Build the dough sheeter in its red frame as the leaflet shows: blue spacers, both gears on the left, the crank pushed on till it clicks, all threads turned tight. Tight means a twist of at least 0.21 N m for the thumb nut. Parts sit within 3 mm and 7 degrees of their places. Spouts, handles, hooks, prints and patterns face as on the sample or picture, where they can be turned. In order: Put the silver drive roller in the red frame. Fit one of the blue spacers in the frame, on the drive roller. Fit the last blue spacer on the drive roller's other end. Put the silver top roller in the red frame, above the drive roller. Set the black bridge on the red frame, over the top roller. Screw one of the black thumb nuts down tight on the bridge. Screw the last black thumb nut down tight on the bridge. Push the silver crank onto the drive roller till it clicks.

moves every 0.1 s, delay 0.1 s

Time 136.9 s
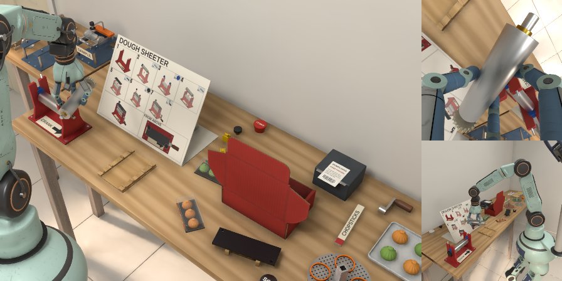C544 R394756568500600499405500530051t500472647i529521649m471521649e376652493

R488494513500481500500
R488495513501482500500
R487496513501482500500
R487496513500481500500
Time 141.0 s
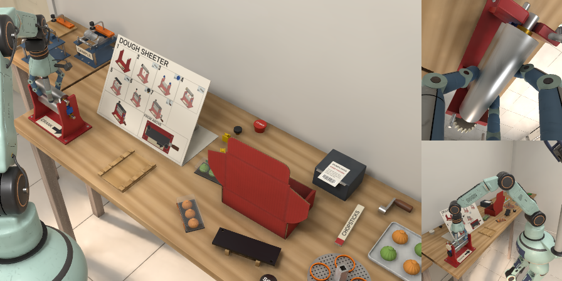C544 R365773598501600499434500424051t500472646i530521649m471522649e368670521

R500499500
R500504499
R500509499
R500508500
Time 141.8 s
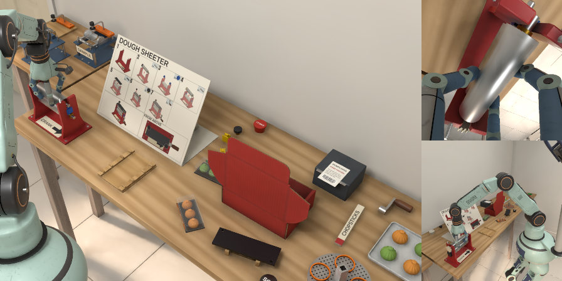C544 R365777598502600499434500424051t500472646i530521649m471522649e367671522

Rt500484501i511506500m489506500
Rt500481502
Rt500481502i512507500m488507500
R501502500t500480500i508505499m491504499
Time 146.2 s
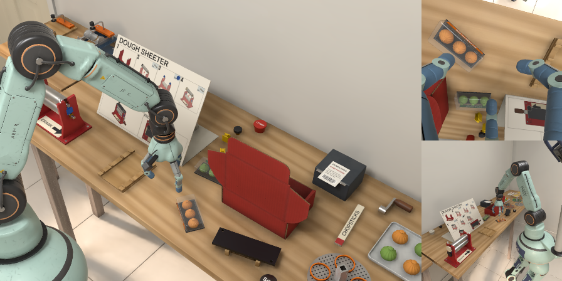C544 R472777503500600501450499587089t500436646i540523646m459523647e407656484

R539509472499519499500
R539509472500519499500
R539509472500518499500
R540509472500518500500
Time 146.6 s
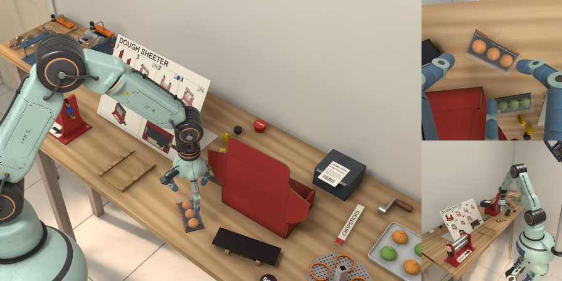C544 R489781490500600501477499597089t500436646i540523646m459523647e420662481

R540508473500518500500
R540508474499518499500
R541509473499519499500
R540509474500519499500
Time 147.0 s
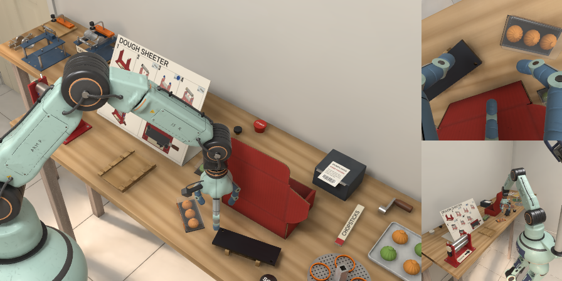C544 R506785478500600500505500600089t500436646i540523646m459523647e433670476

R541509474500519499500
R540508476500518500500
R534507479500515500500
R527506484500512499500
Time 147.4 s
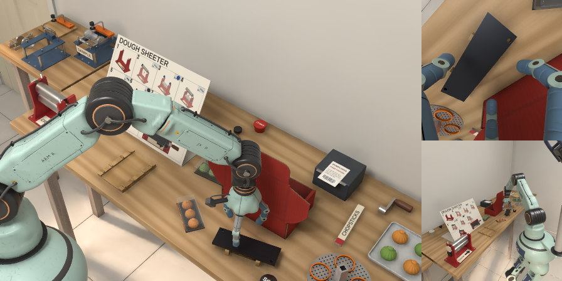C544 R524788467499600500532500595089t500436646i540523646m459523647e446682469

R515503491500507499500
hold
hold
hold
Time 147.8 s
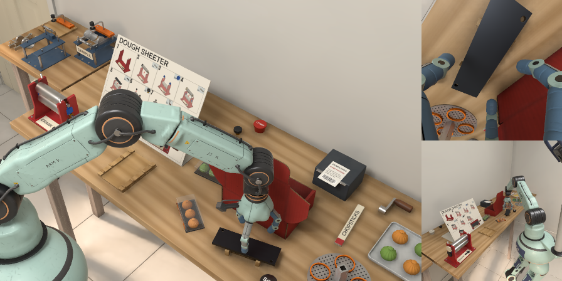C544 R529790464500600500540500592089t500436646i540523646m459523647e451689466

R498508500
R496515500500499500500
R495518501
R496518501
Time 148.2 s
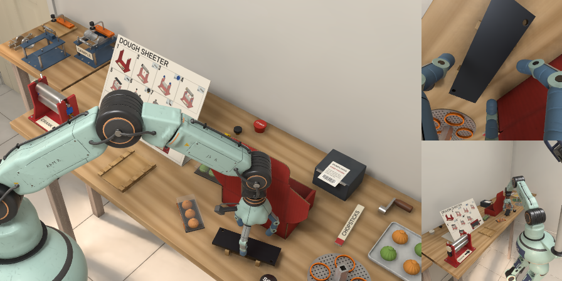C544 R528794464500600500540500592089t500436646i540523646m459523647e451689466

R498516500
R500512500
R500508500
R500505500
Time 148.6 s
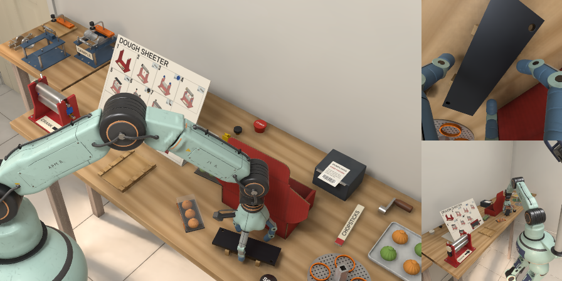C544 R527800464500600500539500592089t500436646i540523646m459523647e452691467

hold
hold
hold
Rt500517500i492495501m509495500
Ri493496501m508496501
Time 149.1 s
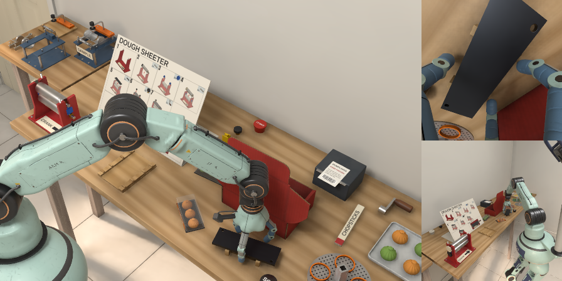C544 R527801464500600500539500592088t500437646i540523646m459523647e453692467

Ri493496501m508496501
Rt500509500i492496501m507496502
Rt500511499i494495501m506495501
Rt500514499i494494501m505493501
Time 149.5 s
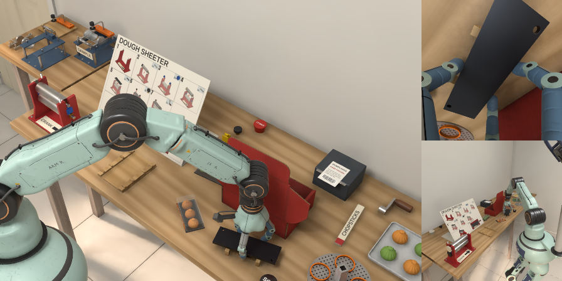C544 R527801464500600500539500592068t500450647i532520648m468521649e453692467

Rt500516499i494492501m506491500
Rt500518498i494491500
Rt500519497i495491499
Rt500521496
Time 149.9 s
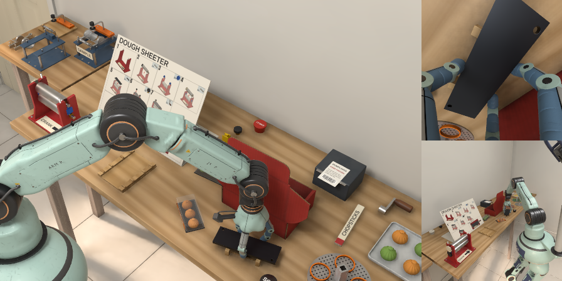C544 R527801464500600500539500592066t500451647i531520650m469520650e453692467

hold
hold
R500495501
R500487501
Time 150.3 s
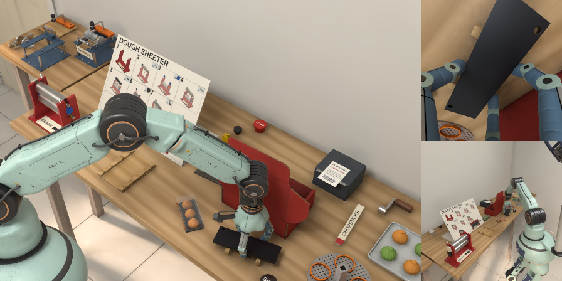C544 R527800464500600500539500592066t500453647i531521650m469521650e453692467

R499475501
R497465501500498500500
R487465505500494500500
R477472510499490500500
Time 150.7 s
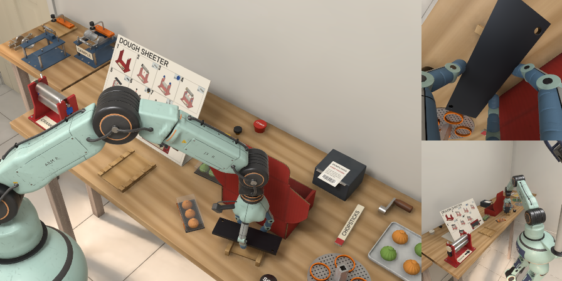C544 R526789465500600500537499593066t500453647i531522650m469522651e449687467

R468480515499487500500
R461485519500484500500
R458488520500482501500
R458488522500481501500
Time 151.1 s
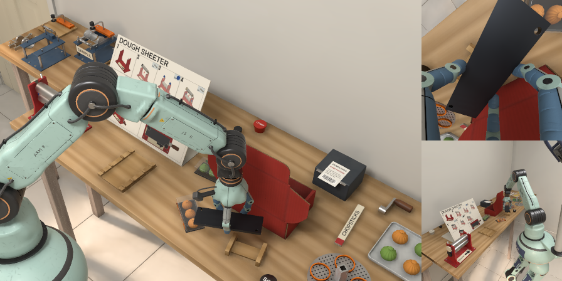C544 R511781472501600500516500599066t500453647i531522650m469522651e438674471

R459488523500482501500
R459488524500482501500
R461488525500482501500
R461488526500482501500
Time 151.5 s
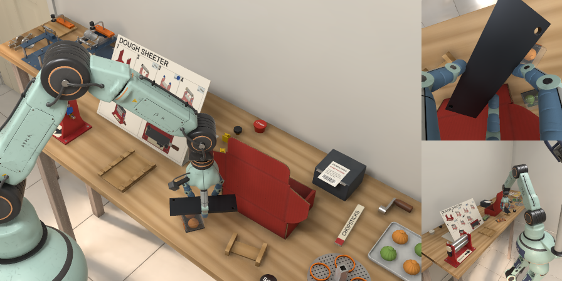C544 R493776482500600500489500599066t500453647i531522650m469522651e424663476

R461488528500482500500
R462488529500482500500
R464489529500482501500
R465489530500482501500
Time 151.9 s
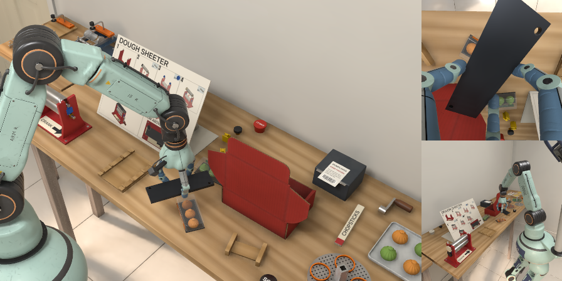C544 R476771495501600500462500592066t500453647i531522650m469522651e410656480

R465489531500481501500
R465489532500482501500
R466489533500482501500
R467488534500481501500
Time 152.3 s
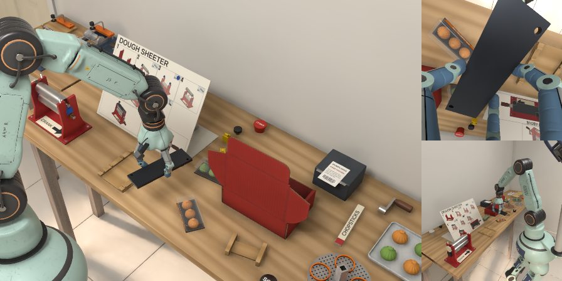C544 R461767509500600500438500578066t500454647i531522650m469522651e398652482

R469489534500482501500
R469489535501482501500
R470489536501482501500
R471489537500483500500
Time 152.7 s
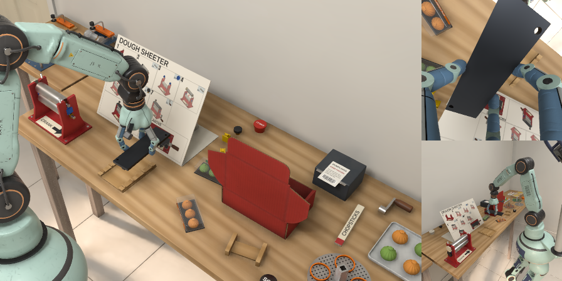C544 R447762524500600500418500557066t500454647i531522650m469522651e389650483

R471490537500482500500
R471491538501482501500
R472491539501482501500
R473491538501482501500
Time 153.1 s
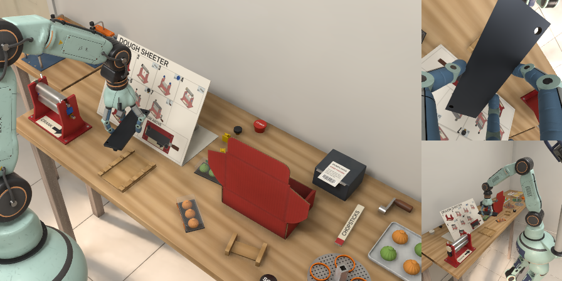C544 R435758541500600499406500533066t500454647i531522650m469522651e385650485

R473491538500482501500
R473492539500482501500
R473493539501482501500
R473494540501482500500
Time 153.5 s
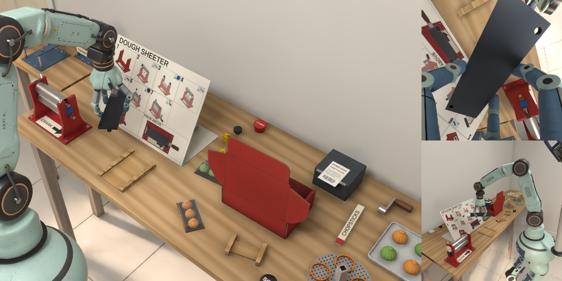C544 R423754558499600499400499506066t500454647i531522650m469522651e383652491

R474494540501482500500
R473494540501482501500
R473495540501482501500
R473497539501482500500
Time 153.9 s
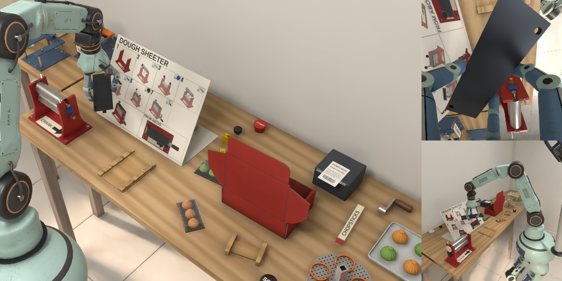C544 R411752576499600499402499478066t500454647i531522650m469522651e382656499

R473499539500482500500
R471500539500482501500
R471502538501482501500
R470503538501481501500
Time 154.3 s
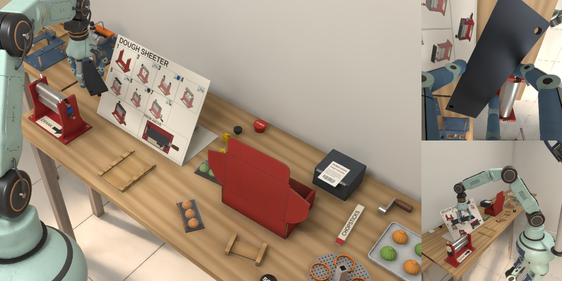C544 R399752593499600498412498452066t500454647i531522650m469522651e381662511

R469505536501482500500
R468507534501483500500
R470508531501484501500
R475507525501486501500
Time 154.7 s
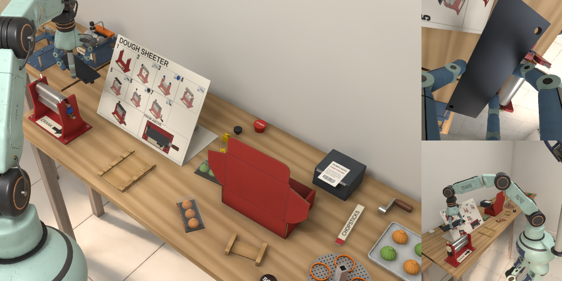C544 R385755609499600498428498431066t500454647i531522650m469522651e377672523

R486504514501492500500
R495501504
hold
hold
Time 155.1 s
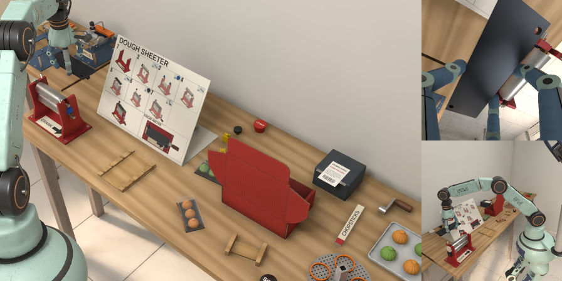C544 R380756614499600499436498424066t500454647i531522650m469522651e375679529

hold
hold
R497499496
R492500490
R483500481
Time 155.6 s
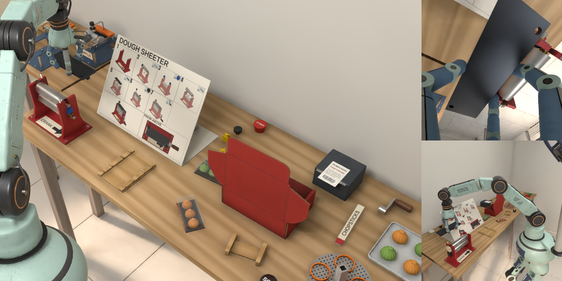C544 R380757613499600499435498424066t500454647i531522650m469522651e375678528

R476500474
R473500470
R473502470499500500500
R480507477
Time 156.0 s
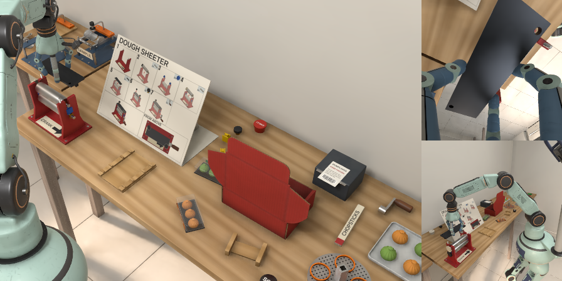C544 R370757603499600499435499424066t500454647i531522650m469522651e370669520

R488512486
R494515494
R498514499
R500510500
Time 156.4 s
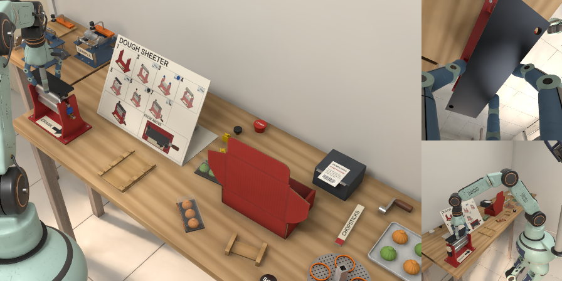C544 R364762596499600499435498424066t500454647i531522650m469522651e368666516

R500506500
hold
hold
hold
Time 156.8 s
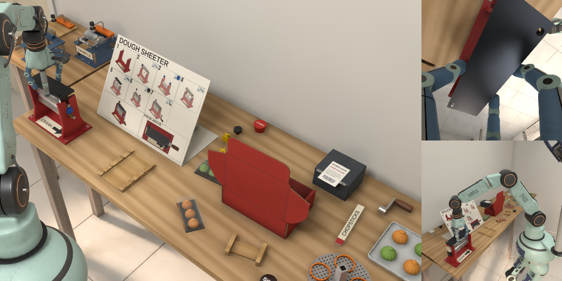C544 R364765596499600498436498424065t500454647i530522650m469523651e368667517

R501498500
R501495500
R500489500
R501484500
R504483504
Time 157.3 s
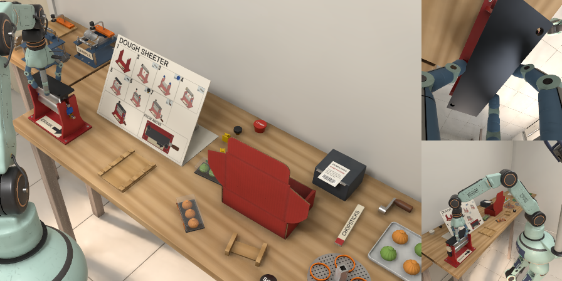C544 R364763596499600498436498424065t500454647i530522650m469523651e368666517

R510485510
R519491521
R527496530
R530499532
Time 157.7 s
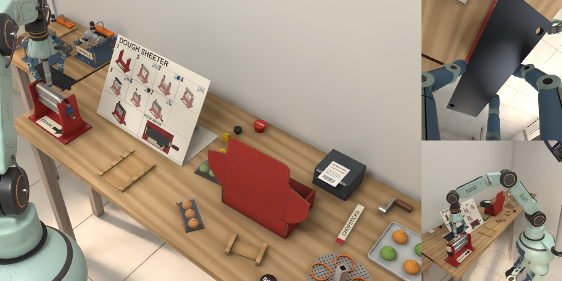C544 R368757601499600498435498424065t500454647i530522650m469523651e370668519

R528499529
R519498521
R511499513
R505499506
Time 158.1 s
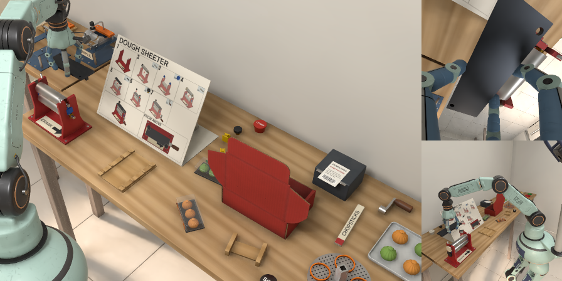C544 R380757613498600498435497424065t500454647i530522650m469523651e375678528

hold
hold
hold
R496499495
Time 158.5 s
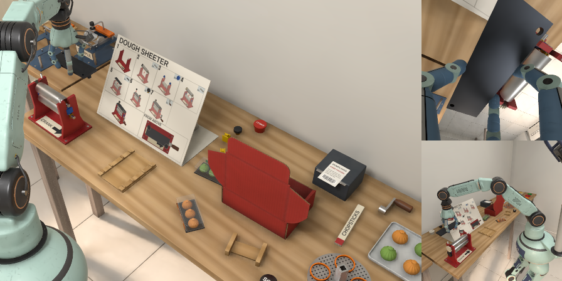C544 R381757614499600498435498424065t500454647i530522650m469523651e375680530

R490500489501500501500
R482500481
R475500473501500501500
R471500468501500501500
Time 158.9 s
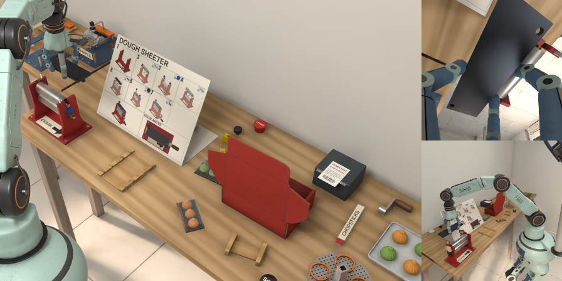C544 R375757608498600499435498424065t500454647i530522650m469523651e373675526

R472501469501501501500
R478506476501501501500
R486512484
R493515493
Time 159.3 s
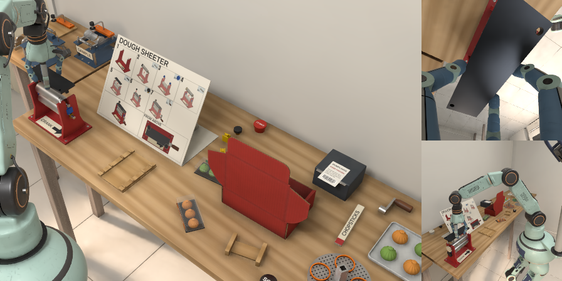C544 R364759597496600501435499424065t500454647i530522650m469523651e369665515

R498514498
R500511500
R500506500
R500502500
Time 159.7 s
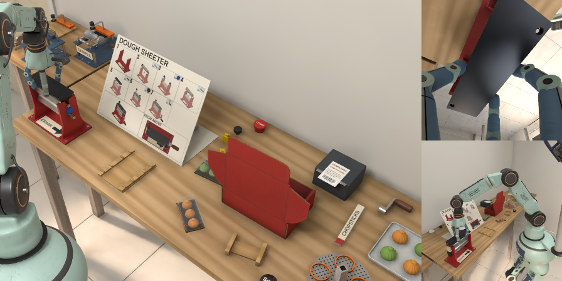C544 R363765596496600501435498424065t500454647i530522650m469523651e368665516

hold
hold
R500501500
R500502500
R500505500
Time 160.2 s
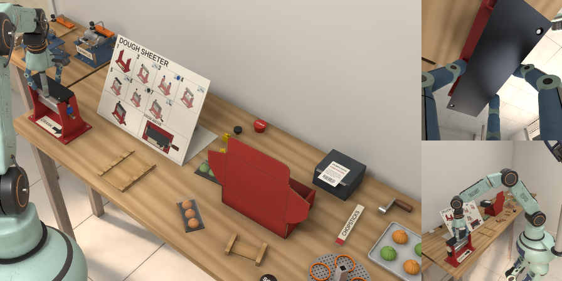C544 R363766596496600501435498424065t500454647i530522650m469523651e368666516

R500507500
R500506500
R500503500
hold
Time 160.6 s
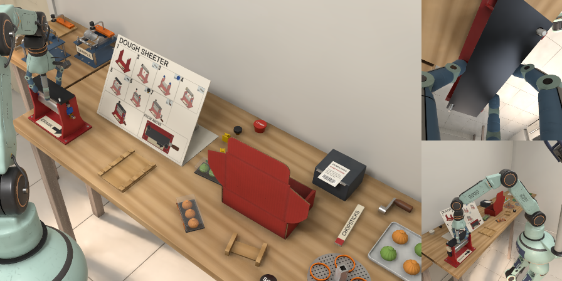C544 R363768596496600501435498424065t500454647i530522650m469523651e368667517

hold
Rt500482499i514508501m486508501
Rt500480499
Rt500480498m486508500
R500501500t500486498i514508499m486507499
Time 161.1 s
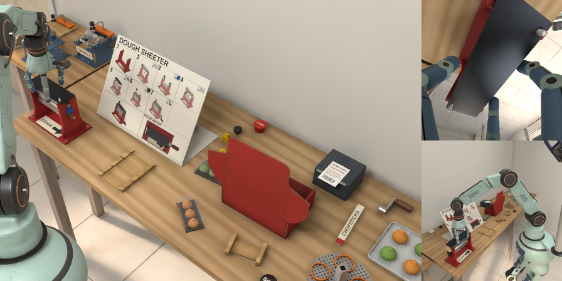C544 R363769596496600501435498424091t500439646i541528651m459528652e368667517

Rt500495500i510503498m491503498
Rt500500501i508501497m492501497
Ri506501497m494501497
Rt500503501i506501497m494501497
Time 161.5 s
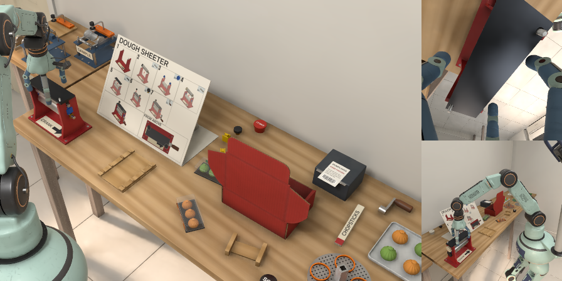C544 R363769596496600501435498424110t500432646i551531649m449532649e368667517

hold
hold
R500490500t500501500m499500499
R501478500
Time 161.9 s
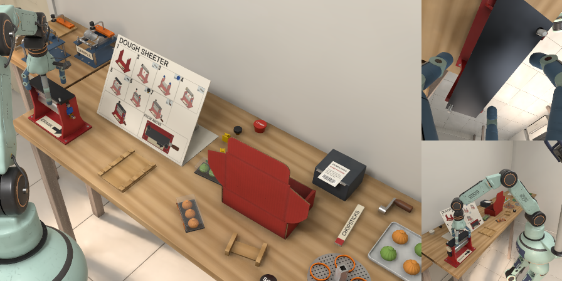C544 R363768596496600501435498424115t500434647i556532647m444533647e368667517

R504466504
R508457509
R513453513
R516453516
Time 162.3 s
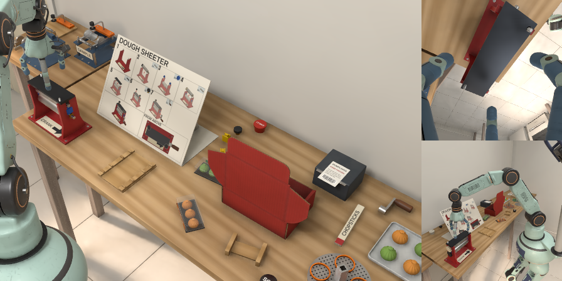C544 R366752598496600501435499424114t500435647i557532647m444533647e369664514

R516455516
R515458515
R511468512
R507481508
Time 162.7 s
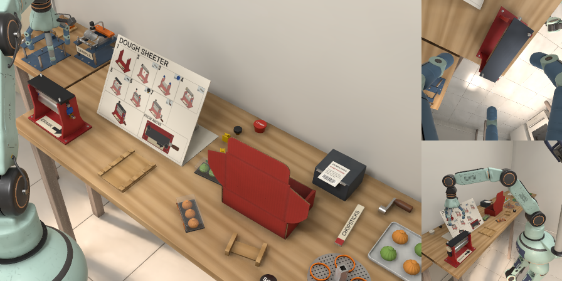C544 R373733605496600501435498424114t500435647i557532647m444533647e372666516

R503491504
hold
hold
hold
B500500499
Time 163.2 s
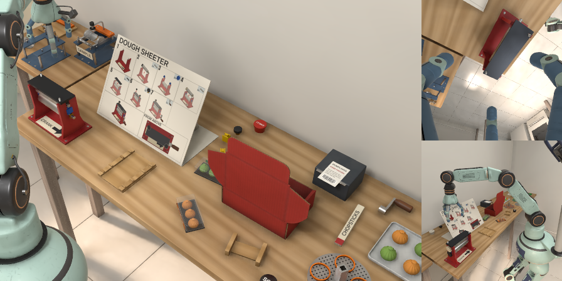C544 R374729606496600501435498424114t500435647i557532647m444533647e373668519

B501497493
B502491483
B503485470
B504479458
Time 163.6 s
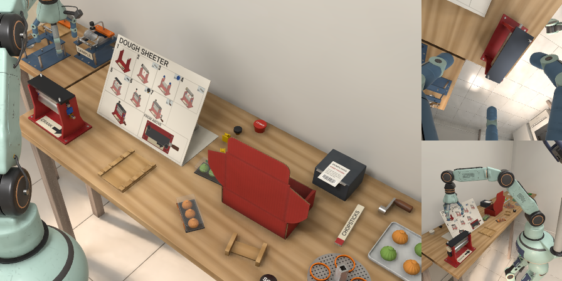C544 R381729607497600501432499427115t500435647i557532647m444533647e375668519

B504474448
R501500500 B505470440
B506467433
B506466431
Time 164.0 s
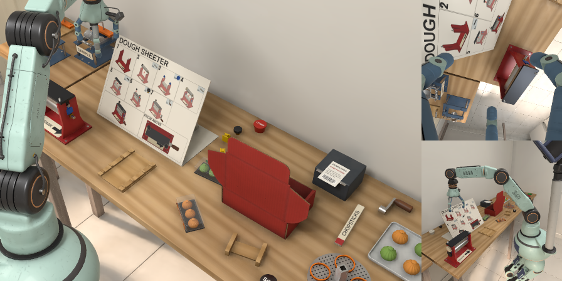C544 R417729606497600502421498439115t500435647i557532647m444533647e395668520

B505465429
B505465429
B505467432
B505470439
